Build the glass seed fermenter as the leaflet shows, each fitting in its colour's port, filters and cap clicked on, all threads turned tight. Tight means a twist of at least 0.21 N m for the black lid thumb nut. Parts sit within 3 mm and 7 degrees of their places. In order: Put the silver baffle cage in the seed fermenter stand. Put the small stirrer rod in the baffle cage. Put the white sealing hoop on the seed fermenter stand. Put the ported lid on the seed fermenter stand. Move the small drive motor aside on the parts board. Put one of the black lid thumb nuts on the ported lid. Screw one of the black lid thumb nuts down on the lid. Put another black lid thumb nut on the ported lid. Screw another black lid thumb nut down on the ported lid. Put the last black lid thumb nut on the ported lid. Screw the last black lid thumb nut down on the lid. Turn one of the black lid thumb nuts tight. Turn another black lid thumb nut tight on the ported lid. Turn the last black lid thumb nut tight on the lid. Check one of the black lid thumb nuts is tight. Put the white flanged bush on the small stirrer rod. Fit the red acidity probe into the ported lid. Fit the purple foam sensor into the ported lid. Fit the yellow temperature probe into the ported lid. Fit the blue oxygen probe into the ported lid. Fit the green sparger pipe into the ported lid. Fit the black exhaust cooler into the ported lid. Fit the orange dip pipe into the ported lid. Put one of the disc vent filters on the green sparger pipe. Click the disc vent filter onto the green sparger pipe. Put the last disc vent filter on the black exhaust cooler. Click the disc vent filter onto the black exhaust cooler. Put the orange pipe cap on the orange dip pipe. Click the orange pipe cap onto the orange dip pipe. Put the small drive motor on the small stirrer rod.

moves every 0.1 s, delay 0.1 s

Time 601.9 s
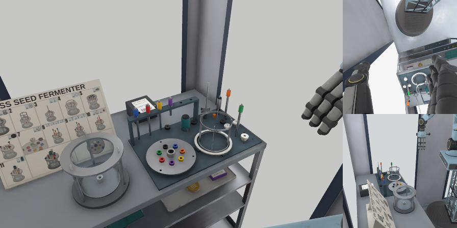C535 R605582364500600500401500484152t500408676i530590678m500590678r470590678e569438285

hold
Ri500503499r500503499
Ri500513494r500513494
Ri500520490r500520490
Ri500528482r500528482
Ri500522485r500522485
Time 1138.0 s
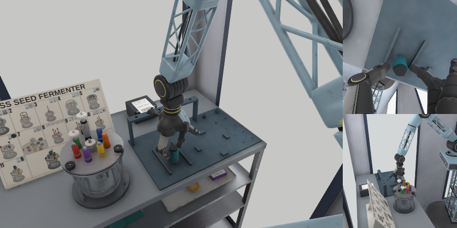C535 R498652410502600502561497579050t500462676i530625657m500536678r470622659e526482362

R500500501
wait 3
Rt500503500m500496500r500503498
Rt500505500m500495500
Rm500495500
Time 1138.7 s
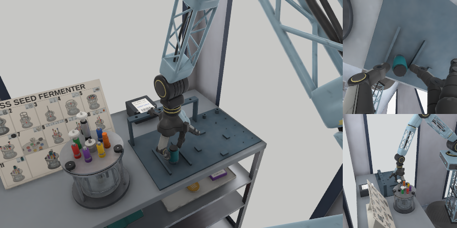C535 R498652410502600502561497579050t500462676i530625657m500535678r470623659e526482362

Rt500505500m500495500
Rt500505500m500495500
Rt500505500m500495500
Rt500501500m500499500
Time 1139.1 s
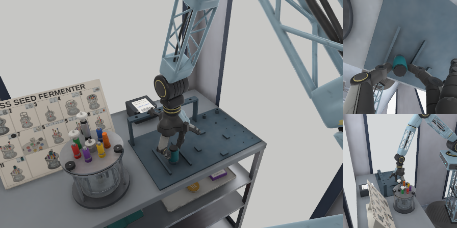C535 R498652410502600502561497579038t500468676i530625657m500529678r470625657e526482362

Rt500506498i500497502m500489496r500497503
Rt500513496i500493506m500478492r500493506
Rt500519493i500493506m500470488r500493506
R500494499i500492506r500492506
R500483499t500519494i500492506r500492506
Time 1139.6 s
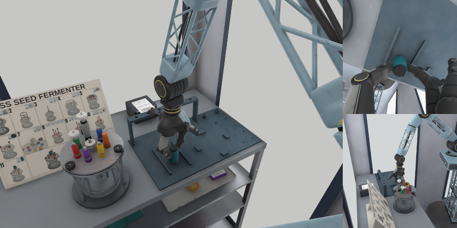C535 R498652410502600502561497579034t500470675i530620661m500527677r470619661e526482362

R499468499i500492506r500492506e510479484
R499456499i500492505r500492505e514473478
R494449497i500492505r500492505e513470473
R487448494i500492505r500492505e509471471
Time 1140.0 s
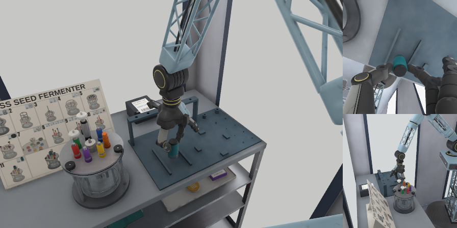C535 R498642410502600503561497579034t500470675i530610668m500527677r470611668e529475356

R475451489i500492505r500492505e502476471
R465458486500499499500i500492505r500492505e495482473
R459463484
R456465483500499500500
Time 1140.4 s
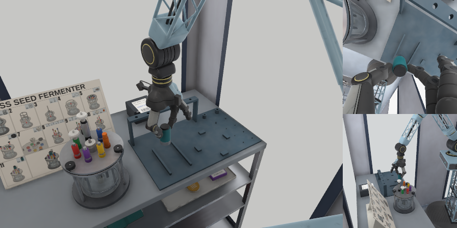C535 R489622406502600503561497579034t500470675i530601674m500527677r470601674e531464344

R456465483
R457466483i500500499r500500499
R456466483499499500500
R456466483
